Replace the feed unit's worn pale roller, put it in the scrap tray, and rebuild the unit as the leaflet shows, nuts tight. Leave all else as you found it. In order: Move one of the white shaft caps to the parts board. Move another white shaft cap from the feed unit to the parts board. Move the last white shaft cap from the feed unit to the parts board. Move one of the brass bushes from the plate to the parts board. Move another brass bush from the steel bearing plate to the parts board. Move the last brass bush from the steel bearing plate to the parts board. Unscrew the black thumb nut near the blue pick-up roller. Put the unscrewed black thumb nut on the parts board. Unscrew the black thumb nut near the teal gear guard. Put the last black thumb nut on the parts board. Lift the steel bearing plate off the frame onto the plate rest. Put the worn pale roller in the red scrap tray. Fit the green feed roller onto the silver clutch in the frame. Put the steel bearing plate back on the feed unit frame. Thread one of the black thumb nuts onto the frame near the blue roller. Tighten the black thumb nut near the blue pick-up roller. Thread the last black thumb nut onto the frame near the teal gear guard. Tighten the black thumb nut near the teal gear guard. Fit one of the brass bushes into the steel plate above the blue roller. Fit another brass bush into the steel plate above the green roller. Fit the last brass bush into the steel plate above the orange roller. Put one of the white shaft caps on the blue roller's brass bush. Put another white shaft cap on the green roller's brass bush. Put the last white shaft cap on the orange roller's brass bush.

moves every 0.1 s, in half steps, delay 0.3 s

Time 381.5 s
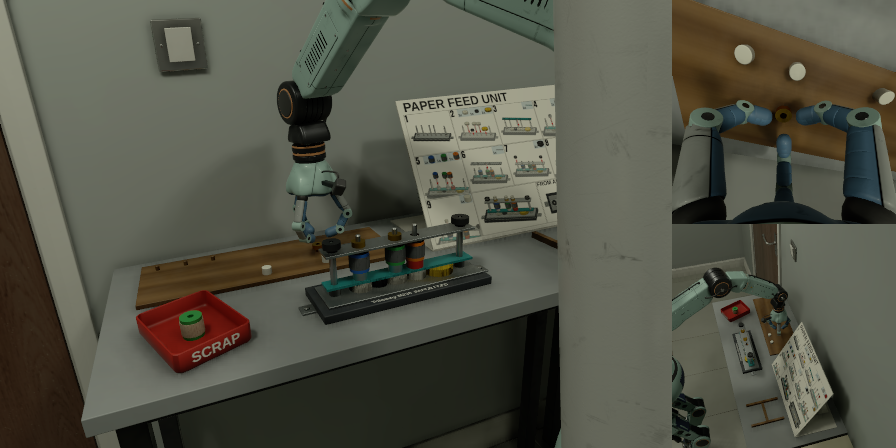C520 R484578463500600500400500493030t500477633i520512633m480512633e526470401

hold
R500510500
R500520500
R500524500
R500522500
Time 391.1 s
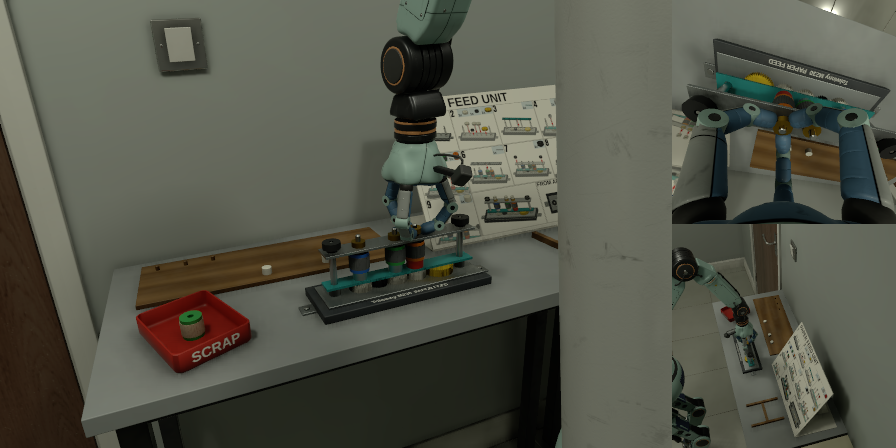C520 R525564425499600504400499493016t500483632i514507632m486507632e548431378

hold
Rm504497497
R501502499
R501504499
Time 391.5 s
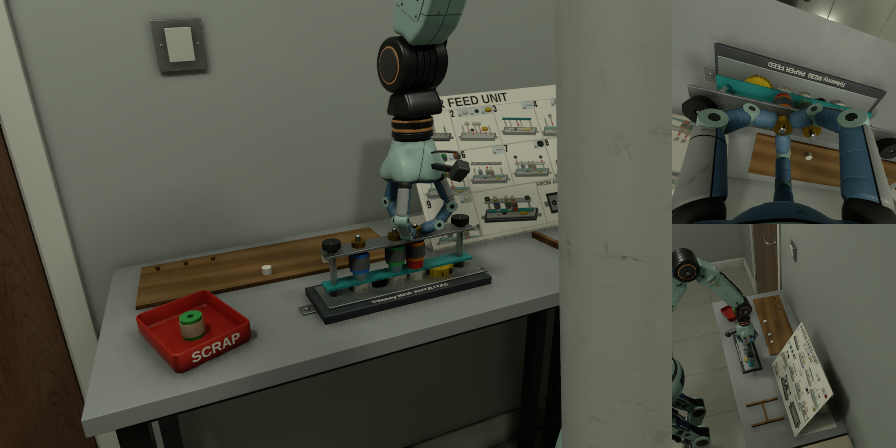C520 R525564425500600500400500493016t500483632i514507632m486507632e548432379

R500506500
R500506500
R500500500t500504498i496498498m505497497
hold
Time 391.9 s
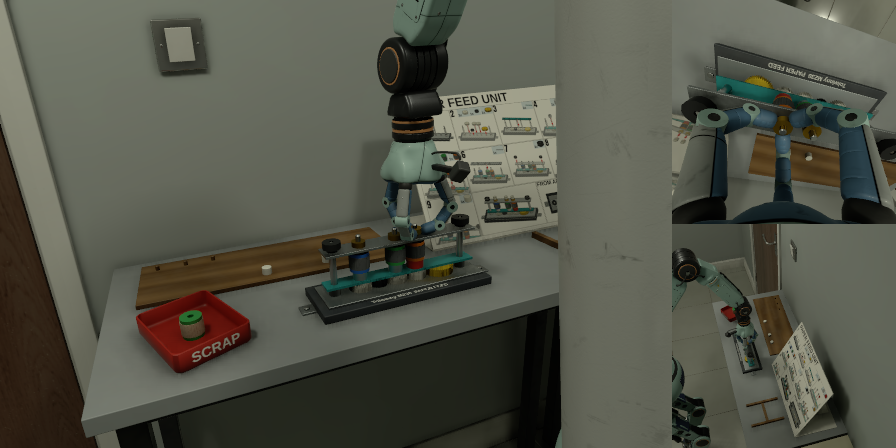C520 R525565425500600500400500493016t500483632i514507632m486507632e548432379

hold
hold
hold
hold
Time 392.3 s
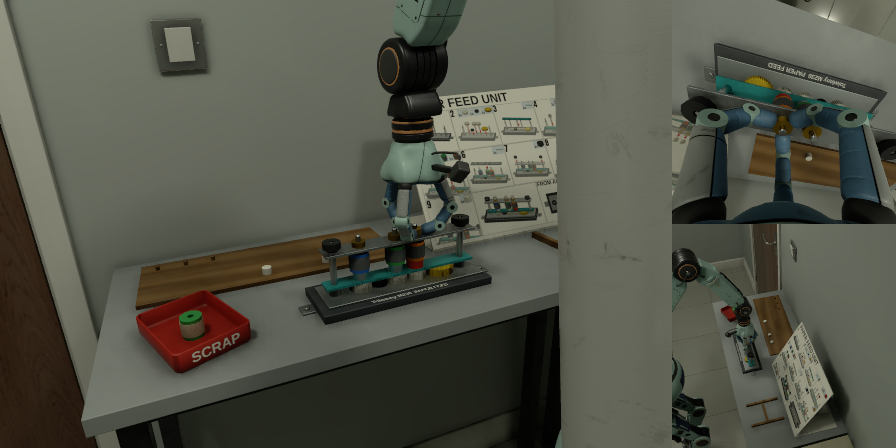C520 R525565425500600500400500493016t500483632i514507632m486507632e548432379

R500500500500498500500t500502499i498499499m503498499
R500500500500496500500t500501500i499500500m501500500
R500498500500494500500t500498500i502501500m498501500
Rt500496500i504502500m496502500
R500498500500496500500t500493500i506504500m494503500
R500494500500494500500t500495500m495504500
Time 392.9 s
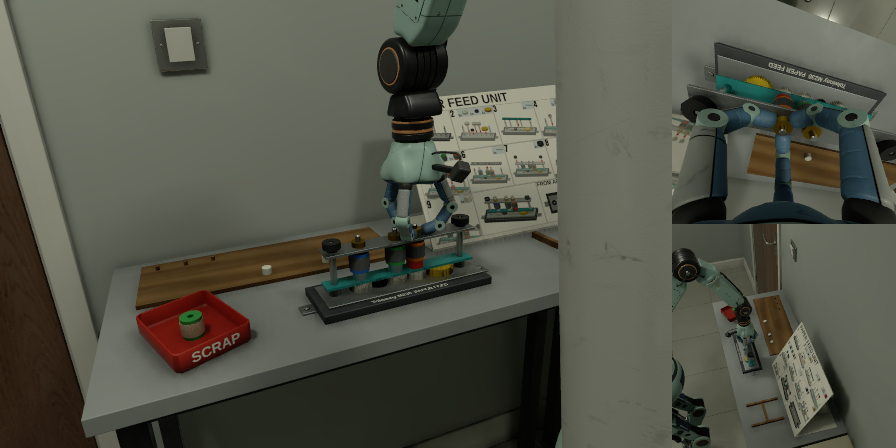C520 R525565425500600500400500492017t500483632i514507632m485507632e548432379

R500476500t500498500m497503500
R497458500
R490446502500502500500m500501500
R478446506500504500500
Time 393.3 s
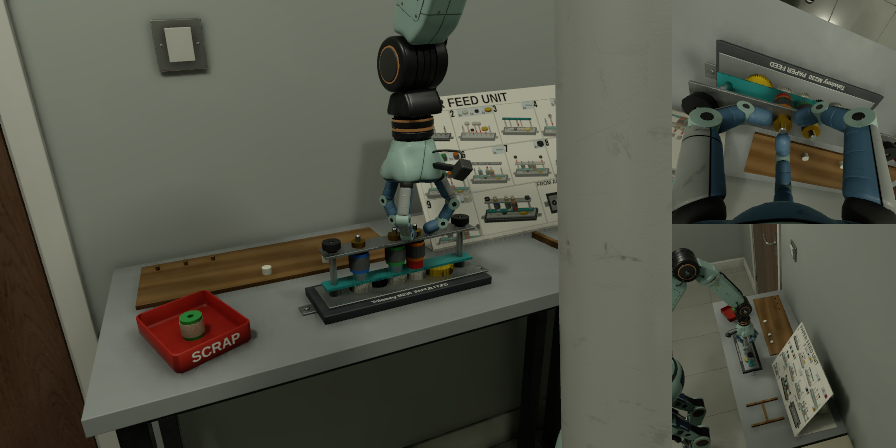C520 R525564425500600500401500488029t500476633i519511633m480510632e548432378

R455468513500506500500
R434496521
R416518526500504500500
R405526526500506500500
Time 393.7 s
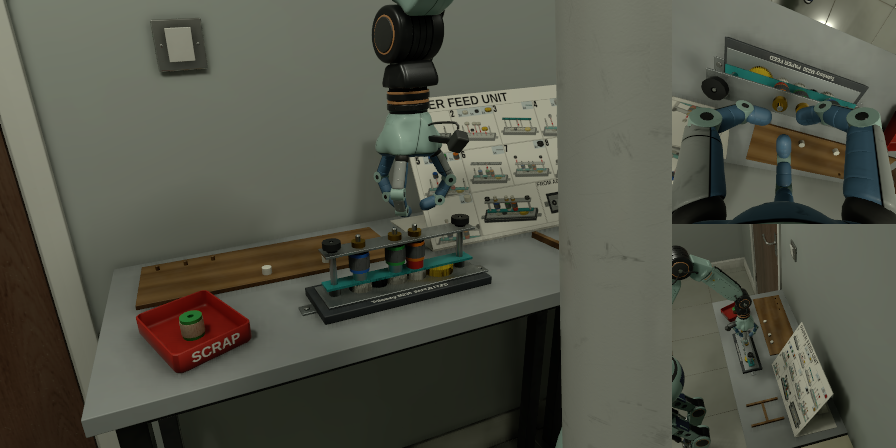C520 R522553425500600500401500489031t500476632i520512633m479512632e550428373

R399528529500506500500
R398528528501506501500
R396528529501506501500
R396528529501506501500
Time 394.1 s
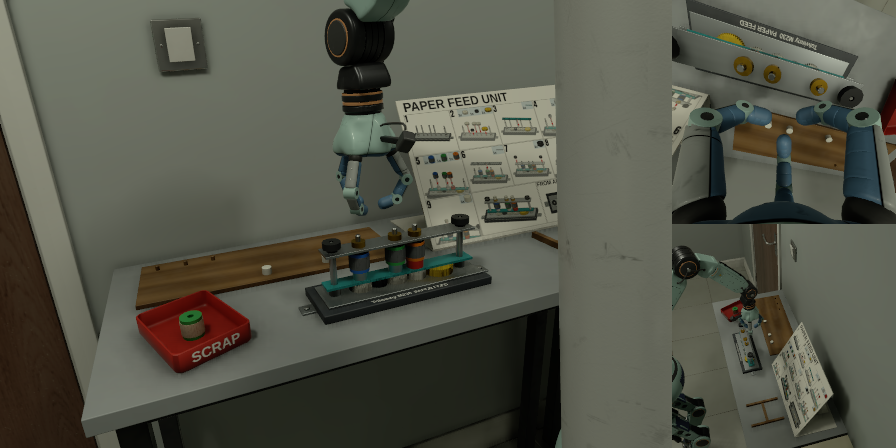C520 R505555430500600500400500492031t500477632i520512633m480512632e541434378

R399532529501506501500
R406536528500506503500
R422552523500506503500
R441566516501506501500
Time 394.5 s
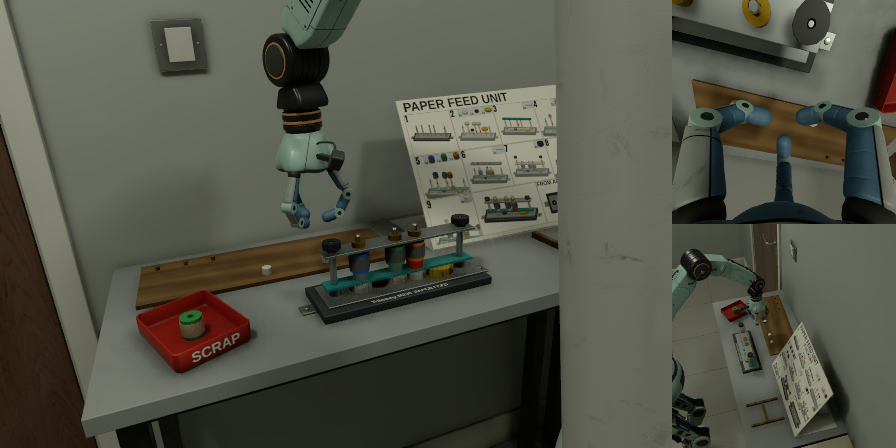C520 R482561436501600500400501497031t500477632i520512633m480512632e528446385

R466562510501506501500
R487548505
R497526503
R500508500
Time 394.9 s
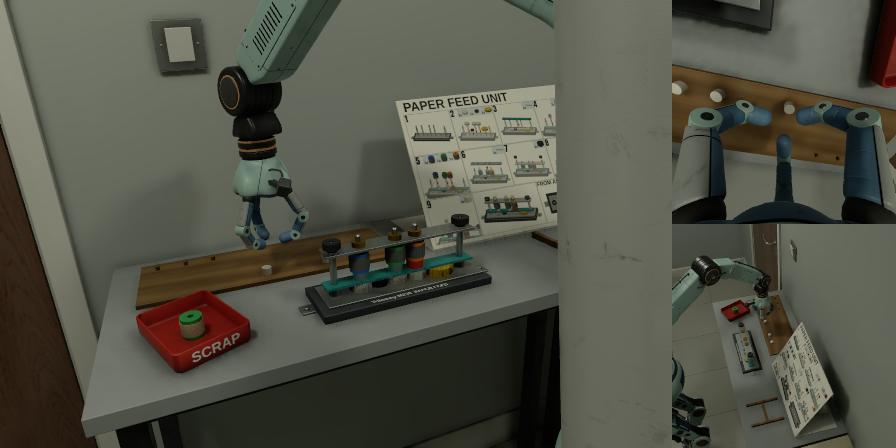C520 R465572440501600499400501502031t500477632i520512633m480512632e516462390

hold
hold
R500510500
R500520503
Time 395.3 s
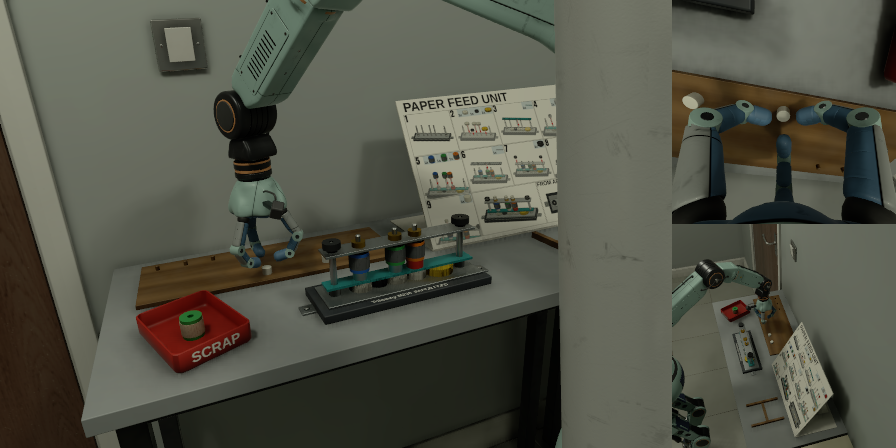C520 R463578441500600500400500503031t500477632i520512633m480512632e514467391

R500524503
R500522500
R500514500
hold
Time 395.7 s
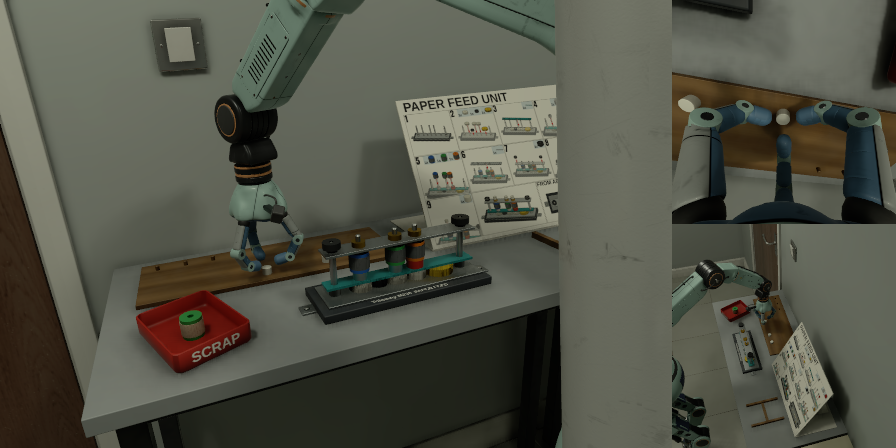C520 R463580441500600500400500503031t500477632i520512633m480512632e514468392

hold
hold
Rt500505500i495497500m504498500
hold
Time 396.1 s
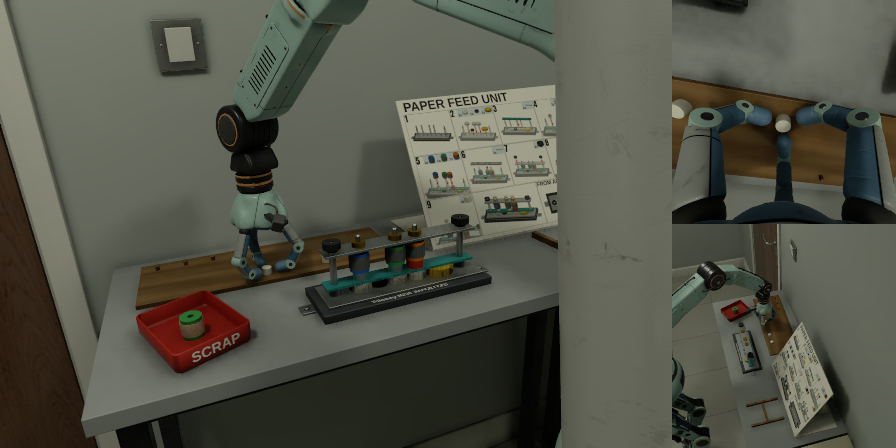C520 R463583441500600500400500503031t500477632i520512633m480512632e513470392

R501500501m504498500
Rt500503500i495497500m504498500
Rt500503500i495497500m504498500
Rt500503500m504497500
Rt500504500i495497500m504497500
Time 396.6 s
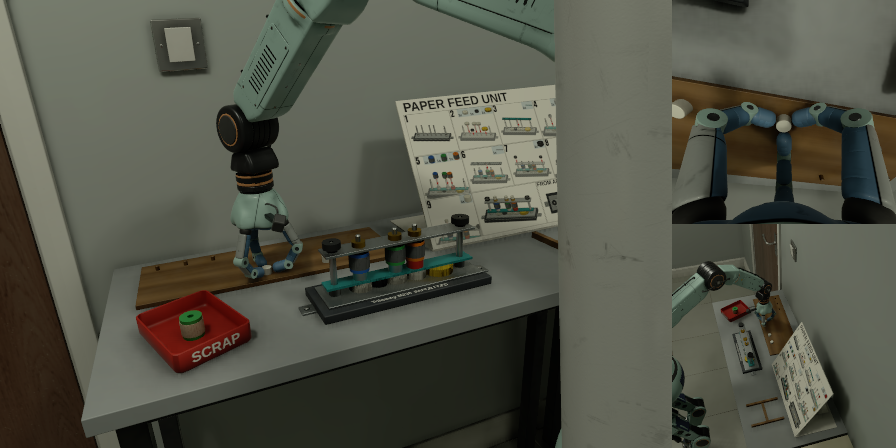C520 R463583441500600500400500503021t500481632i516509633m483510632e513470392

Rt500499500i499500499m500499500
Rt500502498i495498496m504498497
Rt500505496i492495493m508496494
Rt500508495i490494492m511494492
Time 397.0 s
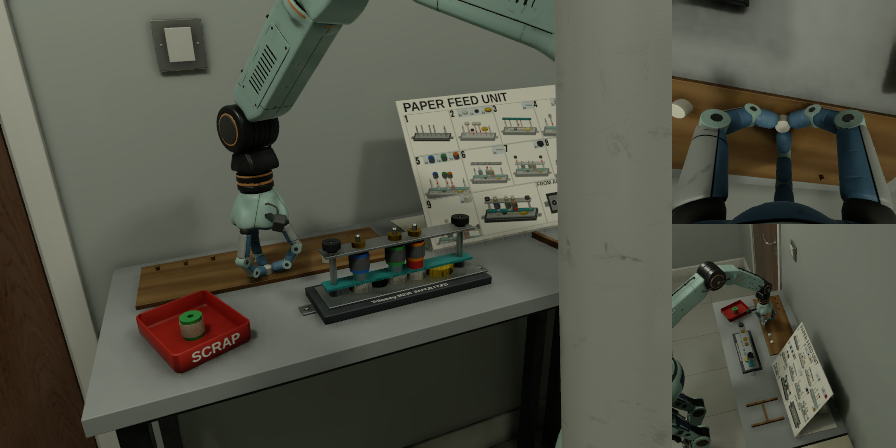C520 R463583441500600500400500503014t500484633i512507634m487508633e513470392

Ri491495494
R500490500
R500472500
R503450497
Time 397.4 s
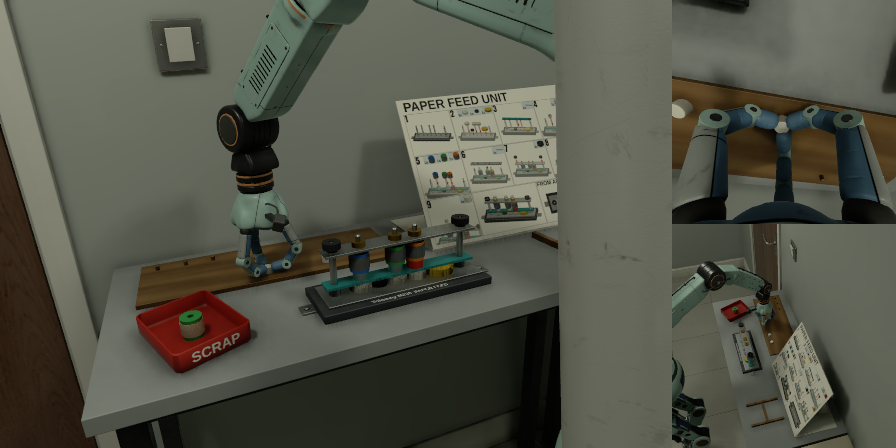C520 R463583441500600500400500503011t500485632i510506631m488507632e513470392

R510432493i492495494
R526428483
R548434468
R566444458
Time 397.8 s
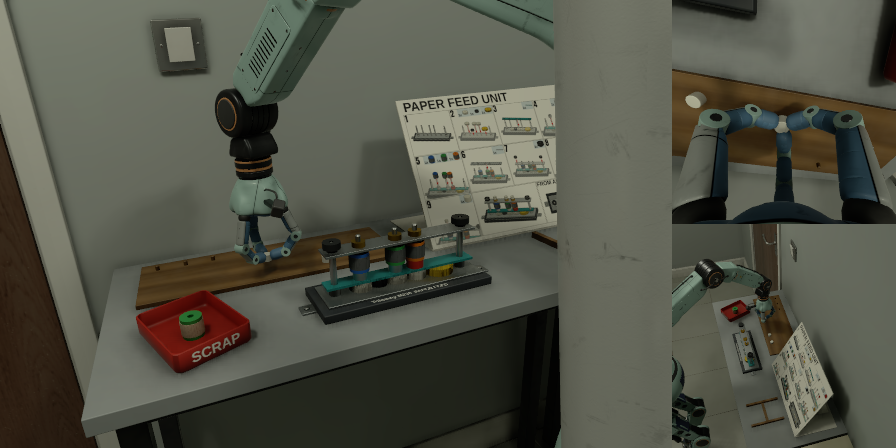C520 R464576441500600500400500503011t500485632i510506632m488507632e515466391

R576452453
R583454449
R584456447
R580460449
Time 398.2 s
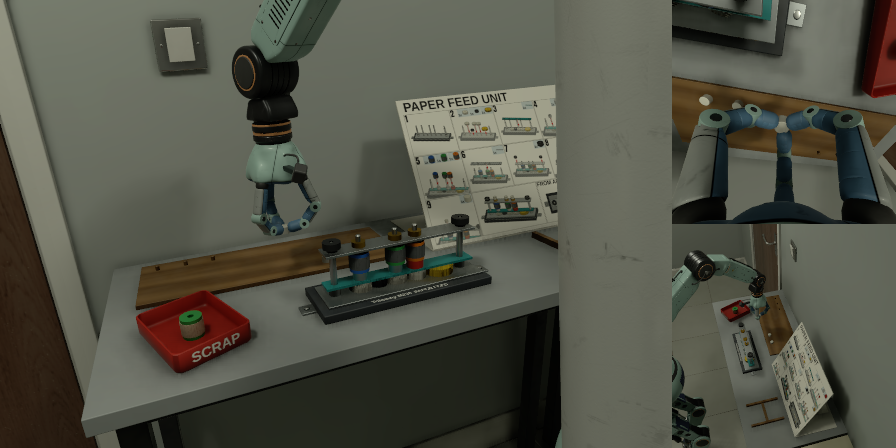C520 R475562434499600500400499503011t500485632i510506632m488507632e523450385

R573464453
R562478459
R551504468
R533526479
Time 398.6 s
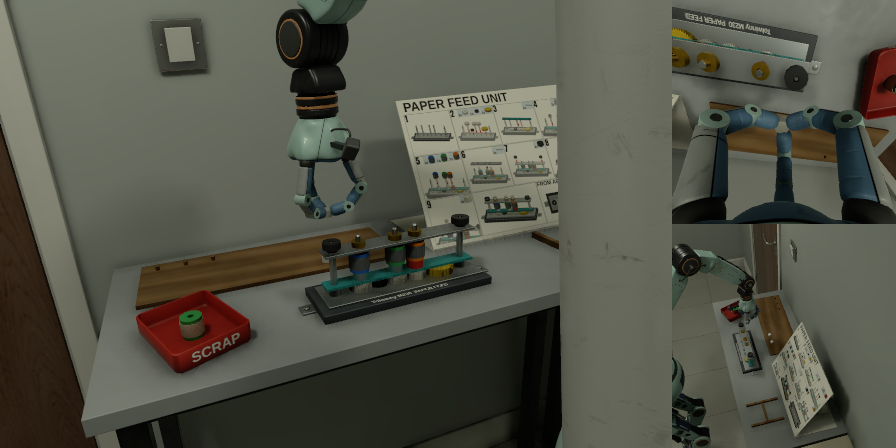C520 R493553423499600500400499503011t500485632i510506632m488507632e536435376

R514536491
R504532498
hold
hold
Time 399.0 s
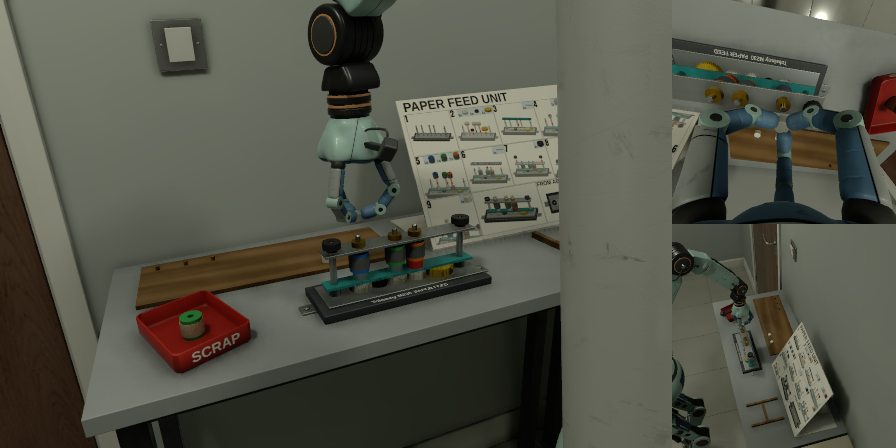C520 R503555417500600500400500503011t500485632i510506632m488507632e542429371

hold
R499500499
R497504497
R497504497
